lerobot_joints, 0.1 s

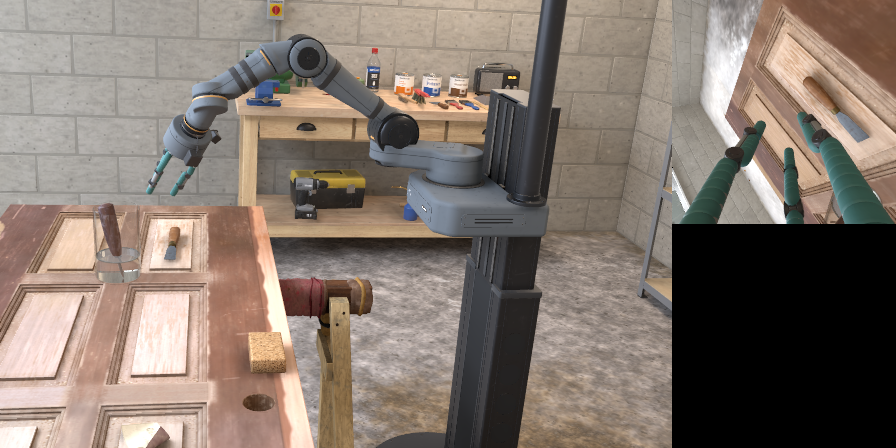R joints 21 -26 46 78 -58 50 -59, 764 -141 1056, 39 -44 -81, -89 4 -45, 58. Torso joints 842. Base. Camera 682 1789 1625, -18 -93 -32, -98 17 6
{"j1.pos": 20.7, "j2.pos": -26.5, "j3.pos": 45.6, "j4.pos": 78.2, "j5.pos": -57.8, "j6.pos": 49.5, "j7.pos": -58.6, "grip.pos": 45, "t1.pos": 842.1, "forward.pos": 0.0, "left.pos": 0.0, "turn_left.pos": 0.0}

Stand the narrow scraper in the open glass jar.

{"j1.pos": 18.7, "j2.pos": -18.7, "j3.pos": 50.6, "j4.pos": 67.5, "j5.pos": -45.5, "j6.pos": 59.0, "j7.pos": -71.0, "grip.pos": 45, "t1.pos": 842.1, "forward.pos": 0.0, "left.pos": 0.2, "turn_left.pos": 0.0}
